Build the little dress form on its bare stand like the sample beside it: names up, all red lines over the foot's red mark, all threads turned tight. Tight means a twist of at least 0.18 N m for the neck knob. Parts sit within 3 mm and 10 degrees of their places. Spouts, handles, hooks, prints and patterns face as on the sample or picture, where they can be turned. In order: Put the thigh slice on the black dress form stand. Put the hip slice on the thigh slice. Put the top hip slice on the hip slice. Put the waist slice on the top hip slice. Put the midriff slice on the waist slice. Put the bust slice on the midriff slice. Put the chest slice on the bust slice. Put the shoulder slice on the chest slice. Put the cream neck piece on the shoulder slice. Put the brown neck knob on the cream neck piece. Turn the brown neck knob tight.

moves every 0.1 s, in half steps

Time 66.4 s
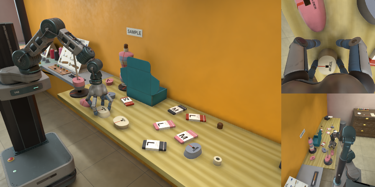C526 R439656518500600500598500482082t500455657i546500657m500556658r437500658e387541528

Rt500527491i461500484m500454485r547500489
Rt500490503i512500503m500494500r515500500
Rt500480506m500494500r519500499
Rr522500499
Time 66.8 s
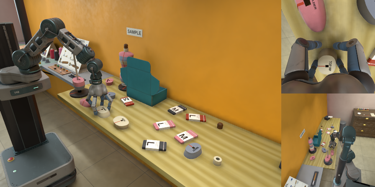C526 R438656518500600500598500482079t500457657i539500656m500555658r438500658e387541528

Rm500490500r525500498
Rm500488499r526500497
Rm500485499r528500496
Rm500482498r529500495
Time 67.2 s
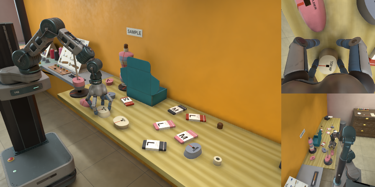C526 R438656518501600500598500482086t500453658i547500658m500558658r442500659e386541528

Rm500480498r530500495
Rm500478497r532500494
Rm500476497r533500493
Rm500474496r535500492
Rm500472495r536500491
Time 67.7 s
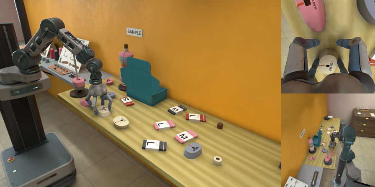C526 R438656518501600500598499482086t500453658i547500658m500558659r443500659e386541528

R500496500m500470494r538500490
R500484500m500468493r539500489
R500466500m500466492r540500488
R500446500m500463492r541500488
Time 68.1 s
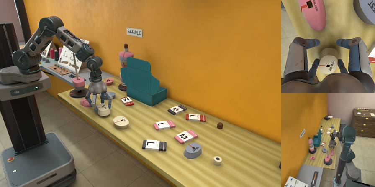C526 R439652518500600500598500482088t500453658i547500658m500559658r445500658e385539528

R491432509m500461491r542500487
R477422524m500459490r543500487
R462414540m500457489r544500486e441446535
R451408552501502502500m500455487r545500485
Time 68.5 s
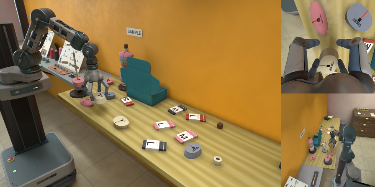C526 R433633524501600500598499481088t500453658i547500658m500559658r445500658e375530532

R445406561m500453486r546500485
R442406564m500451485r547500484
R441406565498502501500m500450484r548500484
R442406566m500449484
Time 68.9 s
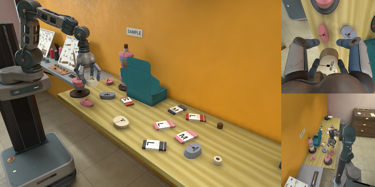C526 R422615536501600500598499480087t500453658i547500658m500559658r445500658e356520541

R440408568501502502500m500448483
R440408568501502502500m500447483
R441410569501504502500
R444412572
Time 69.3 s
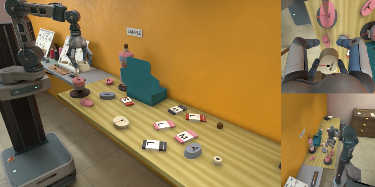C526 R407593553501600500597499478087t500453658i547500658m500559659r445500658e337518546

R448418572500504503500
R453426568500504503500
R462442557
R475462537501502502500
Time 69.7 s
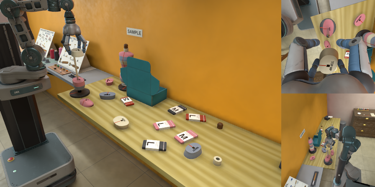C526 R398580565501600500597499476087t500453658i547500658m500559659r445500658e328519548

R486478522
R494490512
R498496504
hold
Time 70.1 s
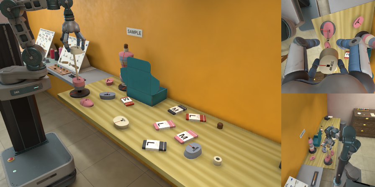C526 R396576568500600500597500475087t500453658i547500658m500559659r445500658e327519549

R500500500
hold
hold
hold
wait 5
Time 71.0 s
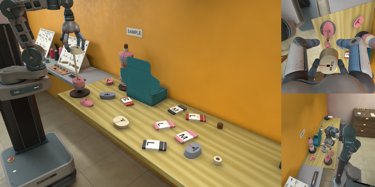C526 R396576568500600500597500475087t500453658i547500658m500559659r445500658e327519549

hold
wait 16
R487498517500496500500
R474498536500492500500
R468498548500490500500
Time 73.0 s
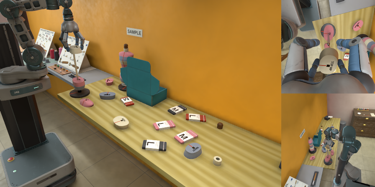C526 R393576573500600500598500479087t500453658i547500658m500559659r445500658e325519549

R466500549500488500500
R468502545501488502500
R472502540501490502500
R481504528501492502500
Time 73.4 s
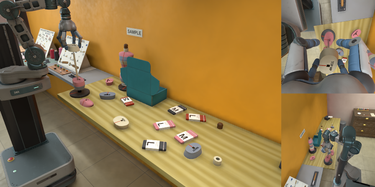C526 R386576582500600500599500487087t500453658i547500658m500559659r445500658e323520550

R488508518e498500511
R497512510e491502521
R500516503500500500500e486504522
R500518500e489504513
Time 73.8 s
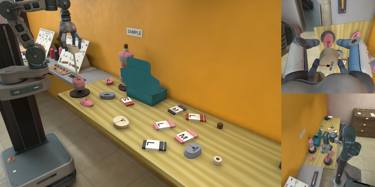C526 R385579584500600500599500488087t500453658i547500658m500559659r445500658e321520553

R499518498
R499518498
R500516500
hold
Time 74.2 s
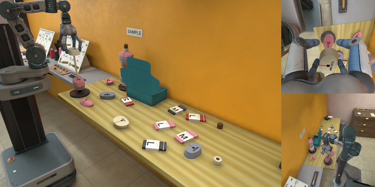C526 R385583584500600500599500488087t500453658i547500658m500559659r445500658e320521553

R499502498
hold
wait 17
R500500500
R500508500
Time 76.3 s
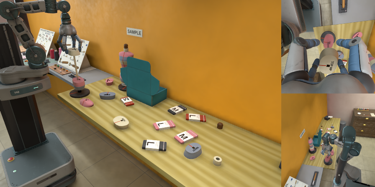C526 R385583584500600500599500488087t500453658i547500658m500559659r445500658e320521553

R498520501
R498532501496500498500
R498542501494500495500
R497552502490500493500
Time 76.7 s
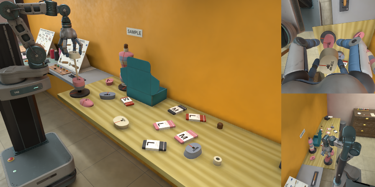C526 R385590584501600498599498488087t500453658i547500658m500559659r445500658e320521552

R498562501487500489500
R498572501487500489500
R498580501489500491500
R498588501493500493500
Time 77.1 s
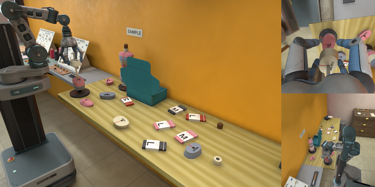C526 R385605584508599489599491488087t500453658i547500658m500559659r445500658e322520554

R498590501
R498572501
R498552501e546492492
R500542500e556492475
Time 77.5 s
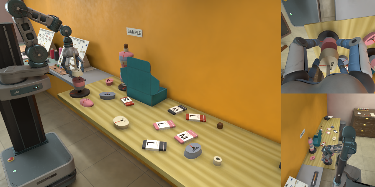C526 R385621584510599487599489488087t500453658i547500658m500559659r446500658e330518557

R500540500e552496483
R498536501e539498496
R498528501e528500502
R498520501e520500503
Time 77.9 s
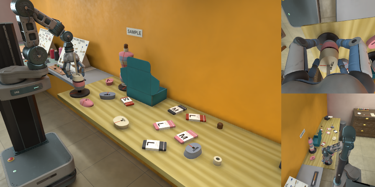C526 R385629584510599488599489488087t500453658i547500658m500559659r446500658e339518555

R500512500e513500501
R500506500t500489500i512500500m500457488r539500488e509500499
Rt500477500i523500500m500468494r527500495e508502497
Rt500476500i524500500m500473496r522500497
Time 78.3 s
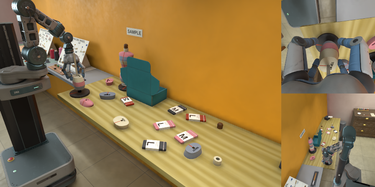C526 R385630584511599488599488488097t500443658i556500658m500559658r445500658e340518555

Rm500475497r518500498
Rm500478497r516500498
R499502498m500481498r513500499
Rm500484498r510500499
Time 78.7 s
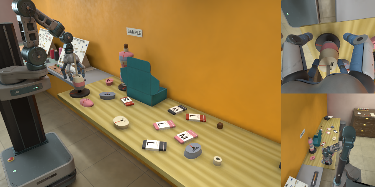C526 R385630584511599488599488488113t500427658i572500658m500559658r443500659e340518555

Rm500486499r507500500
Rm500489500r504500500
Rm500492500r502500500
Rm500495500r499500500
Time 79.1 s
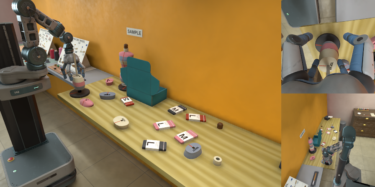C526 R385630584511599488599488488113t500427658i572500658m500559659r442500659e340518555

Rm500498500r497500499
Rm500501500r494500499
Rm500503500r493500499
Rm500505500r492500499
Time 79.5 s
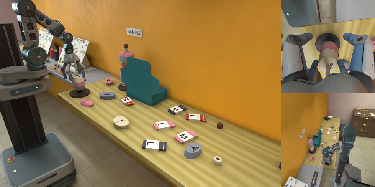C526 R385631584510599488599488489115t500427658i572500658m500561658r436500658e341518555

Rm500507500r492500500
Rm500508500r493500500
Rm500508499
Rm500507499
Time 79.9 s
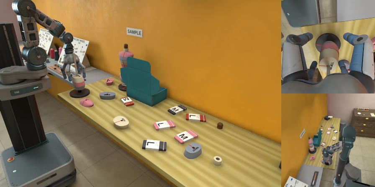C526 R385631584510599488599489488122t500427658i572500658m500568658r428500658e341518555

hold
hold
R496488505
R493474510501500502500e495500476
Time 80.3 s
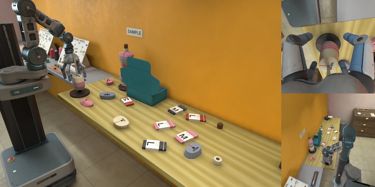C526 R385630584510599488599489488127t500427658i572500658m500573658r428500658e340518554

R489460515506500505500e494500460
R487448517511500509500t500505500i495500500m500494500r505500500e486500456
R491426521517508513500t500502500i496500500m500496500r503500500
R498408521517518513500t500512500i481500500m500481500r518500500
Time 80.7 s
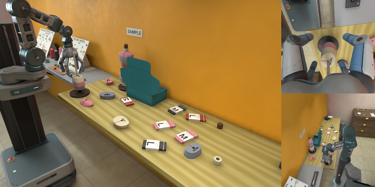C526 R382618589504600496599496485121t500430658i570500658m500569658r430500658e337518545

R513404505511526509500t500504500i496500500m500495500r504500500
R527410490505532504500t500504500i496500500m500496500r503500500
R545426470501538502500t500505499i493500499m500493499r507500499
R559446455498544501500t500502500i500500499m500501500r501500500
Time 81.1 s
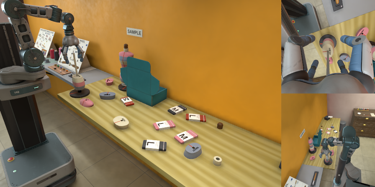C526 R387599587500600501593500463106t500436658i562500658m500561658r437500658e333518542

R573474448498546501500i501500500
R580500447500546500500t500499500r497500500
R582532449499544498500
R580558450499542498500
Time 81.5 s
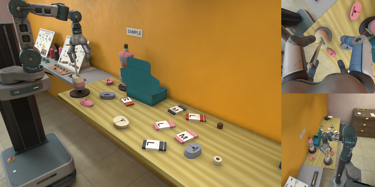C526 R404598576499600501575501434106t500437657i562500658m500562658r438500658e341518545

R571580452499538498500
R558592451499532498500
R541590454499524498500
R528580463500518497500
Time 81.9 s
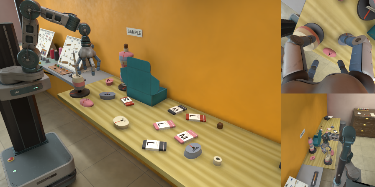C526 R416614567499600500559501419106t500437657i562500658m500562658r438500658e355520547

R517560473500512497500
R510540480499508498500
R505520489
hold
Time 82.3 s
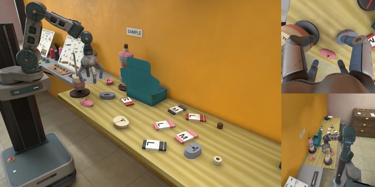C526 R420626562499600500552500414106t500437657i562500658m500562658r438500658e361522547

hold
hold
B501500500
B506500501
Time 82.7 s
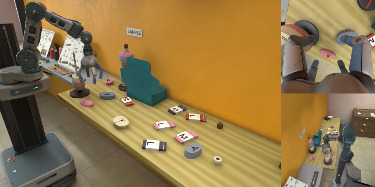C526 R420626561500600500552500414106t500437657i562500658m500562658r438500658e361522547

B512500502
B519500503
B525500503
B532500504
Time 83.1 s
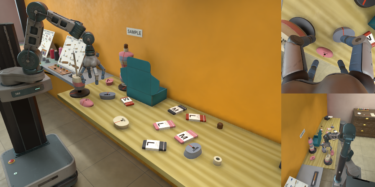C526 R425626556500600500552500415106t500437657i562500658m500562658r438500658e366522541

B537500505
B543500506
B548500507
B552501508
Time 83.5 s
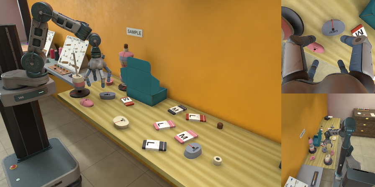C526 R437626544500600500554500416106t500437657i562500658m500562658r438500658e378522528

B556501508
B560500507
B563500506
B566501509
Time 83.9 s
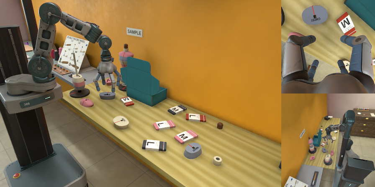C526 R455626527500600500556500417106t500437657i562500658m500562658r438500658e396522509

B568501510
B569501508
B570500507
B571501508
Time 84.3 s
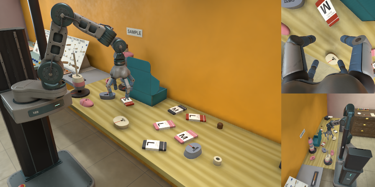C526 R476626508500600500558500419106t500437657i562500658m500562658r438500658e418522489

B570501510
B569501509
B567500507
B565500508
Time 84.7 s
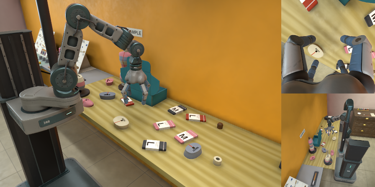C526 R498626489500600500560500420106t500437657i562500658m500562658r438500658e440522469

B563501509
B559501509
B555500506
B551500505
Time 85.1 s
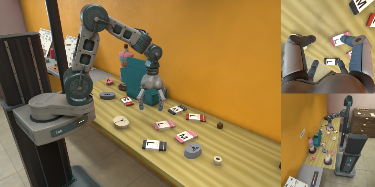C526 R515626476500600500562500422106t500437657i562500658m500562658r438500658e460522452

B546500506
B541500506
B536500505
B530500505
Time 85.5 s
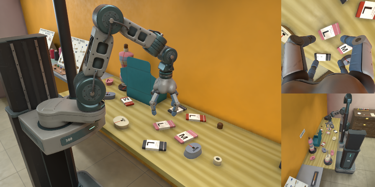C526 R530626463500600500564500423106t500437657i562500658m500562658r438500658e474522440

B523500503
B517500502
B511500502
hold
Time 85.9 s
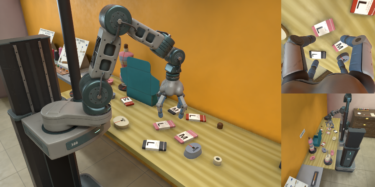C526 R536626459500600500564500423106t500437657i562500658m500562658r438500658e480522435

hold
hold
hold
hold
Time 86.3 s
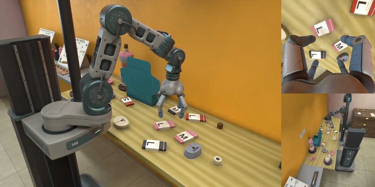C526 R536626459500600500564500423106t500437657i562500658m500562658r438500658e480522435

hold
R507502493500506500500
R519506482500516500500
R532512469500526500500
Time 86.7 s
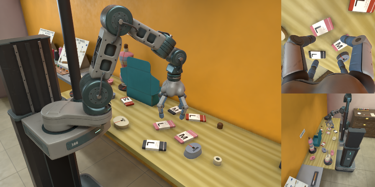C526 R538626457500600500560500420106t500437657i562500658m500562658r438500658e482522435

R544516461500536500500
R555520450500546500500
R562524443499552498500
R566524438500554497500
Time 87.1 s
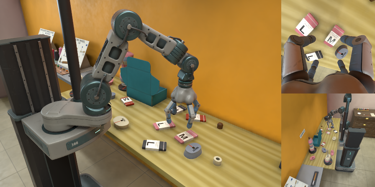C526 R550631447499600500531500405106t500437657i562500658m500562658r438500658e491526433

R567524439500554497500
R564526442499554498500
R559528448499550498500
R547536459500538500500
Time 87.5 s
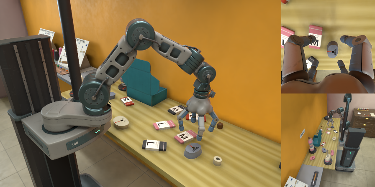C526 R564636435500600500491500400106t500437657i562500658m500562658r438500658e502534429

R532542469502526499500
R517540483500514497500
R507530493499506498500
R502516499
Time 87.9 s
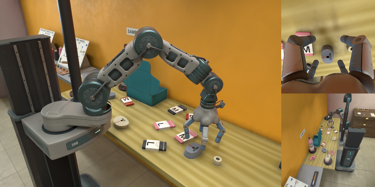C526 R568645430500600500478500402106t500437657i562500658m500562658r438500658e508540428

R500508500
hold
hold
hold
R498508501
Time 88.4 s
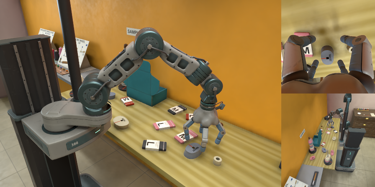C526 R569646430500600500478500402106t500437657i562500658m500562658r438500658e509540428

R497516502
R497528502
R497534500
R499534498
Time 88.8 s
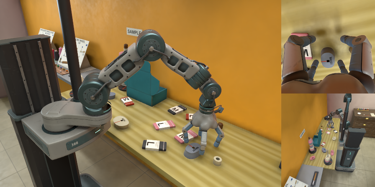C526 R568651431500600500478500402106t500437657i562500658m500562658r438500658e511543428

R499528498t500506500i495500500m500495500r505500500
R500518500t500512500i488500500m500489500r511500500
R500510500t500512500m500489500r511500500
Rt500512500i488500500m500488500r512500500
